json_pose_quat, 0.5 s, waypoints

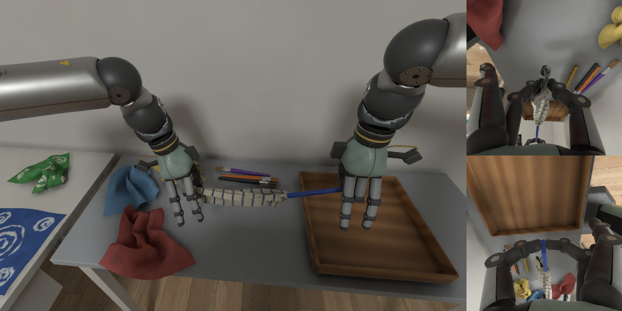R 488 -209 161, 0 0 -100, -100 1 0, 3, tips 0 -13 129, 23 77 145, 0 8 130, -23 87 141. L 503 130 110, -1 -34 -94, 100 -1 0, 0, tips 0 13 146, 23 -85 142, 0 -4 148, -23 -77 145. Base. Camera 139 8 552, 75 7 -65, 9 -100 0
{"right": {"position": [0.488, -0.209, 0.161], "rotation": [0.001, 0.705, -0.709, 0.000], "gripper": 0.003, "thumb": [0.000, -0.013, 0.129], "index": [0.023, 0.077, 0.145], "middle": [0.000, 0.008, 0.130], "ring": [-0.023, 0.087, 0.141]}, "left": {"position": [0.503, 0.130, 0.110], "rotation": [0.122, 0.701, 0.691, -0.126], "gripper": 0.000, "thumb": [0.000, 0.013, 0.146], "index": [0.023, -0.085, 0.142], "middle": [0.000, -0.004, 0.148], "ring": [-0.023, -0.077, 0.145]}, "base": [0.000, 0.000, 0.000]}

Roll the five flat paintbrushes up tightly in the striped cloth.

{"right": {"position": [0.490, -0.217, 0.157], "gripper": 0.000, "thumb": [0.000, -0.004, 0.123], "index": [0.023, 0.078, 0.145], "middle": [0.000, -0.007, 0.120], "ring": [-0.023, 0.088, 0.141]}, "left": {"position": [0.503, 0.128, 0.110], "rotation": [0.125, 0.700, 0.691, -0.128], "thumb": [0.000, -0.006, 0.137], "index": [0.023, -0.090, 0.140], "middle": [0.000, 0.024, 0.131]}}
